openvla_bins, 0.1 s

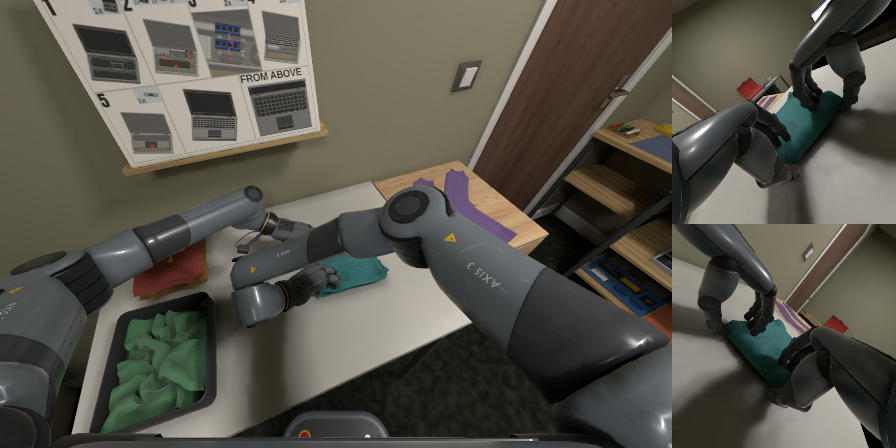R -44 165 673, 26 45 85, 72 -68 15, 36, tips 17 21 124, 26 73 125, 6 73 125, -15 73 121. L -80 88 741, 34 63 70, -94 17 30, 36, tips 17 -20 123, 26 -73 125, 6 -73 125, -15 -74 121. Base. Head 0 49. Camera 640, 0 -66 -75

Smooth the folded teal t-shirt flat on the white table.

128 128 128 128 128 128 87 128 131 128 128 126 128 128 126 128 128 125 128 128 128 128 128 128 128 89 129 126 128 128 130 128 128 130 128 128 130 128 128 128 128 128 128
